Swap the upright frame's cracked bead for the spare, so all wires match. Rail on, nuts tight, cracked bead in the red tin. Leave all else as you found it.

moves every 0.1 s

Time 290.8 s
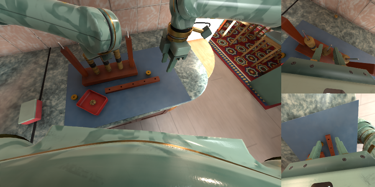C564 R526581322500600500526500403045e595526298 L458574333465574557585500552035e406519307

hold
L501497497
L502494495
L504488492e504489499
Re500499500 L505481490e505484497
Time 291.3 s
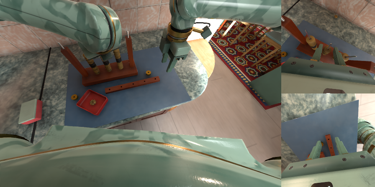C564 R526581322500600500526500403045e595526298 L459572331465574557586500552035e407517307

L504473489500501500500
L502467490
L498462494500502500500
L494463499500504500505
L489469509500507500500
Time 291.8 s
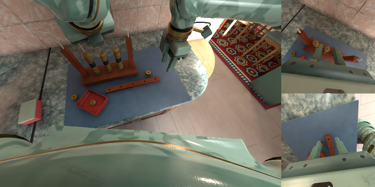C564 R526581322500600500526500403045e595525298 L459553328468574559588500548040e404504301

L484477520499510500500
L479487531499513500500e467542496
L475494540501515500500
L473499544501516500500
L472500546501517501500
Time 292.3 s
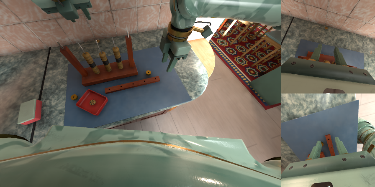C564 R526581322500600500526500403045e595525298 L448546345484575564597499525040e388525297

L472501546501517501500
L473502545501517501500
L475506542501515500500
L479513538502513500500
L485521533502510500500
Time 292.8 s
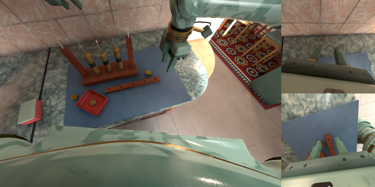C564 R526581322500600500526500403045e595525298 L434549369503575566600500496040e383543293

L489528528501506500500
L493535524501503500500
L496539522501502500500
L496540521501502500500
L496541521500502500500
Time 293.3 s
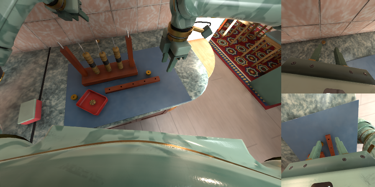C564 R526581322500600500526500403045e595525298 L429566381508575566599500489040e385554292

L497541521500502500500
L497541520
L497538519501501500500
L497535518501501500500
L498529514500501500500
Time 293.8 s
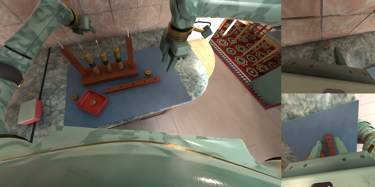C564 R526581322500600500526500403045e595525298 L426589394510574566599500485040e390562294

L499522510500501500500
L500513506
L500505502
hold
L501500499
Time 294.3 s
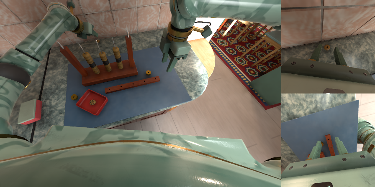C564 R526581322500600500526500403045e595525298 L426595397510575566599500485040e392564295

hold
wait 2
L500503502500500500497
L501507504
L502512507
L502517510
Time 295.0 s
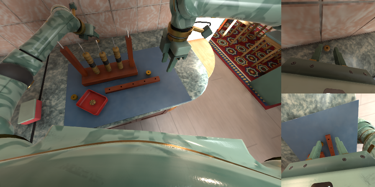C564 R526581322500600500526500403045e595525298 L426598399511575566599500484037e394565296

L502518509
L501516506
L500511503
L499507501
L500504500
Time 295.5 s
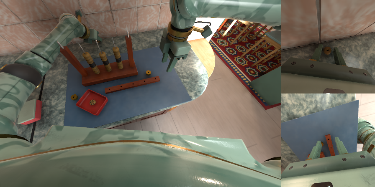C564 R526581322500600500526500403045e595525298 L427606402510575566599500485037e398568297

hold
hold
L500499499500500500484
hold
hold
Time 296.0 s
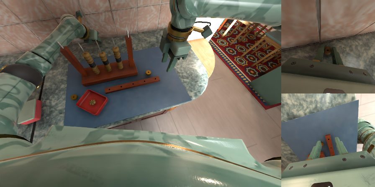C564 R526581322500600500526500403045e595525298 L427607402510575566599500485026e398568297

hold
hold
L500499499500500500494
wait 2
L500497499
L500493499
L500486497
L500479495
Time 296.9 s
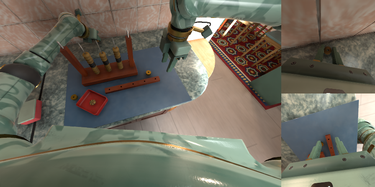C564 R526581322500600500526500403045e595525298 L427604401510575566599500485025e397567297

L500471492
L501465489
L502460486
L503456483
L503455481
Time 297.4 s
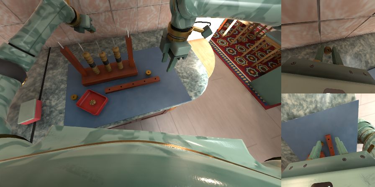C564 R526581322500600500526500403045e595525298 L427587396510574566599500485025e391560295

L504455480500500500500
L506459477500498500500
L509464474500496500500
L513470470500493500500
L517476467499489500500
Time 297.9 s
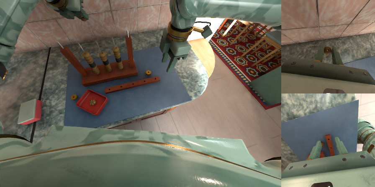C564 R526581322500600500526500403045e595525298 L432563382506574567600500491025e386552294

L520483463499486500500
L523487460499485500500
L524489458499484500500
L525489458499484499500
L525490458499484499500
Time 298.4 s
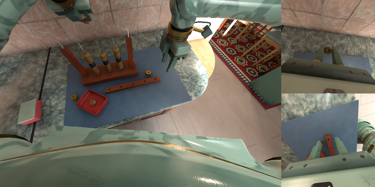C564 R526581322500600500526500403045e595525298 L444556360488574566598499519025e389542298

L524491458499484500500
L523492458500484500500
L521493459500485500500e522435504
L517496464499487500500
L513500470499489500500
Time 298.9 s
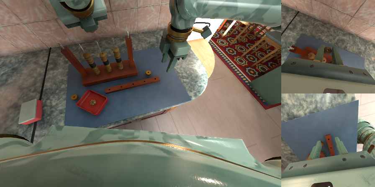C564 R526581322500600500526500403045e595526298 L455553339470574561590499545025e399515302

L508503480499493500500
L505503489499496500500
L502502494
L500501498
L500501499
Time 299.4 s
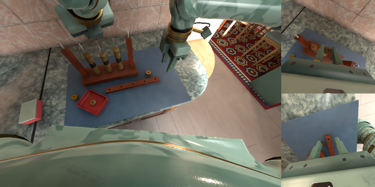C564 R526581322500600500526500403045e595526298 L458554333466574558586500551025e404507302

hold
hold
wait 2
L500500500
L500502500
L500505499
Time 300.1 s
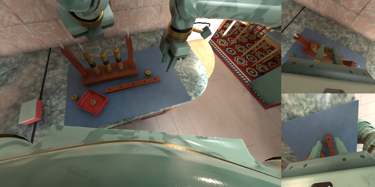C564 R526581322500600500526500403045e595526298 L458555333466574557586500551025e404508302

L499507499
L499509499
L500512499
L500517500
L500522500
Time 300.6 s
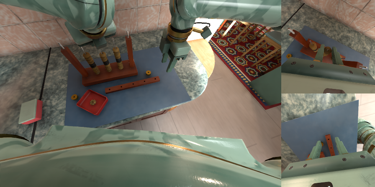C564 R526581322500600500526500403045e595526298 L457562333466574557586500551025e404512304

L500524499
L500521499
L500514499
L500508499
L500504500
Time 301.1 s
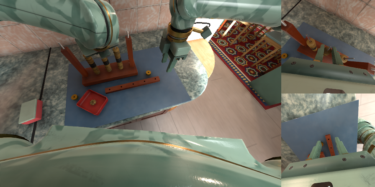C564 R526581322500600500526500403045e595526298 L458571333466574558586500551025e405518306

L500502500500499500510e501506502
Le500506502
hold
L500499499
hold
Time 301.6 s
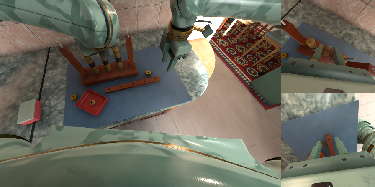C564 R526580322500600500526500403045e595525298 L458570332465574557586500552035e405518306

hold
hold
Re500498499 L500499500e500497499
R500495499e499493498 L500495499e501486496
R500488498e499485496 L500488498e502474493
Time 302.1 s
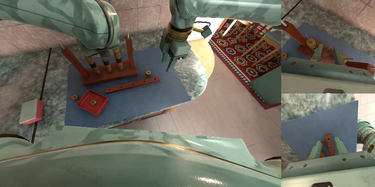C564 R526581323500600500526500403045e595526298 L458571333465574557586500552035e405518307

R500482498e498478495 L500482498e502466491
R499476499501500500500e498474494 L500476499e502462489
R499475499e498475494 L500475499e501464489
R500479499e498479495 L500479499e501472492
R501480500e498479495 L500480499e500475493
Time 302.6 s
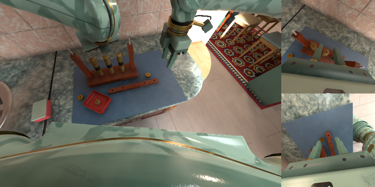C564 R526579326500600501526501403045e594523299 L458569337465574557586500552035e407509305

R500482500e498479495 L500481500e501475493
R500483499e498482496 L500482500e501477494
R500482500e499482496 L500482499e501477494
R500482500e498482496 L500482499e501478494
R500484499e499484497 L500484500e501480495
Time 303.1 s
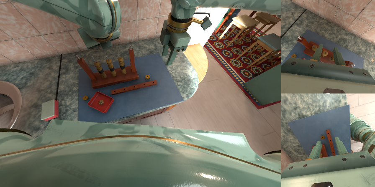C564 R527579330500600500526501403045e593522300 L458569340465574557586500552035e408506305

R500484500e499484497 L500484500e501480495
R500485500e498484497 L500484500e501481496
R500483499e498482497 L500483500e501478495
R500483500e498483497 L500484499e502477495
R500486500e498485498 L500486499e502479496
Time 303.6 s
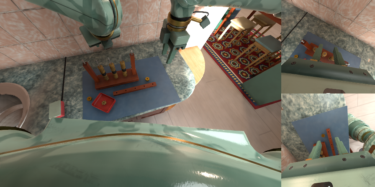C564 R527579333500600501526501403045e592522301 L458569343465574557586500552035e409504305

R500492500499500500500e499489498 L500491500e503482498
Le503490499
hold
hold
hold
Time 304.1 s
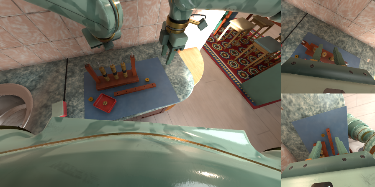C564 R527582333500600499526500403045e592523301 L458571344465574557586500552035e410503305

hold
B500500502
B498498512
B495495527
L500499499 B492492542
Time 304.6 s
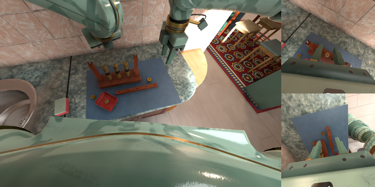C564 R527582333500600499526500403045e592522301 L458571344465574557586500552035e410502305

B491489554
B489487563
B488486568
B488486569
B489487566
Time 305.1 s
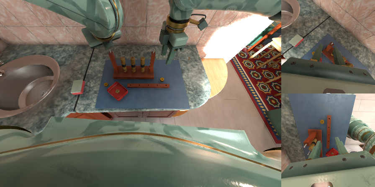C564 R527581333500600500526500403045e593522300 L458571344465574557586500552035e412503308

B490489560
B492491550
B494493536
B496496521
hold
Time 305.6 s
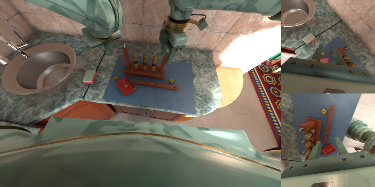C564 R527581333500600500526500403045e592522302 L458571344465574557586500552035e410503306

hold
hold
hold
hold
R500505499500501500500 L499504500500502500500
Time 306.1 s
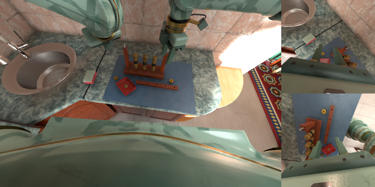C564 R527582333500600500526500403045e592522302 L458571344466574558586500551035e410503305

R499512499500503500500 L496511501499505499500
R499522500500506500500 L492521503497510499500
R498532499501508500500 L489531504496515498500
R498542498500510500500 L487541505495520498500
R498549499500512500500 L485547505494523498500
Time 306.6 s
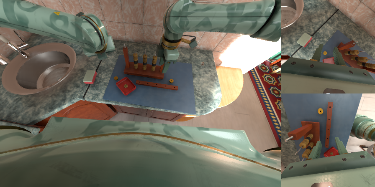C564 R526599333500600500512500401045e592531303 L453588346484579559596500527035e397518304

R498553499500513500500 L483550505493524499500
R498553498500513500500 L483550505493524499500
R499550498501513500500 L485545504494522499500
R499546499501512500500 L487537503495519500500
R499537499500509500500 L491526502496514500500
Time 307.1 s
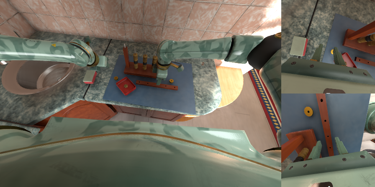C564 R525624333500600500490500401045e588547304 L446610348505586552599500490035e381536294

R499526499500506500500 L495516501498508500500
R500514499501504500500 L497507500499504500500
R500505499 L499502499
hold
R500500500
hold
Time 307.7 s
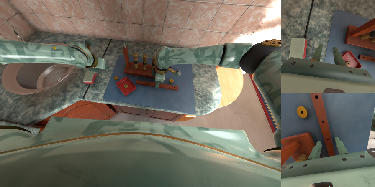C564 R525632333500600500483500401045e587552303 L444615349509587549598500482035e380538292

hold
hold
R501502500500500500490
R501506500
R500511500
R500513500
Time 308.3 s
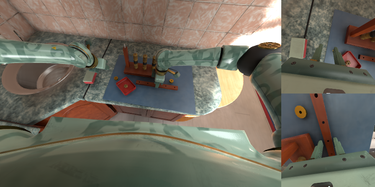C564 R525636333500600500483500401035e586554303 L445615349509587549598500482035e380538292

R500512499
R501508499
R500504500
R500502500
hold
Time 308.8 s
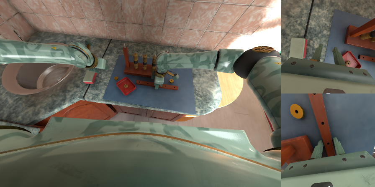C564 R525639333500600500483500401035e585557303 L445615349509587549598500482035e380537292

hold
R500499500500500500464
hold
hold
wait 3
R500496499
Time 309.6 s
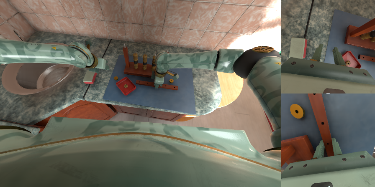C564 R525639333500600500483500401025e585557303 L445615349509587549598500482035e380538292

R500491499
R499482501
R496474503
R492465506
R488459509
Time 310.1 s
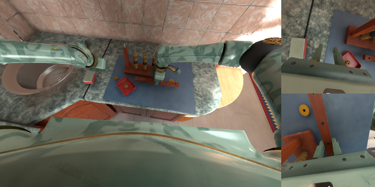C564 R523628334500600500483500401025e585550304 L444615349509587549598500482035e380538292

R485457511
R484455512
R483454513
R483455513
R483456513
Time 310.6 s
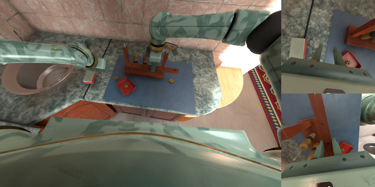C564 R515603341500600500483500401025e578535308 L445615349509587549598500482035e380538292

R484457514
R485460519
R486467524
R489477530
R491487533
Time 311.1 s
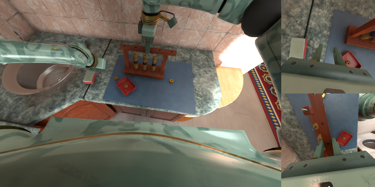C564 R507585351500600500483500401025e564526309 L445615349509587549598500482035e380538292

R495496528
R497503520
R499506511
R500507504
R501505500
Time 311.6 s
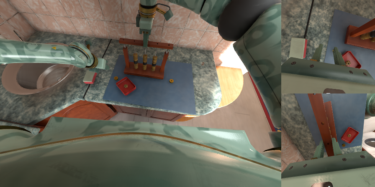C564 R505584363500600500483500401025e555529310 L445615349509587549598500482035e380537292

R501503499
hold
hold
R500499500
hold
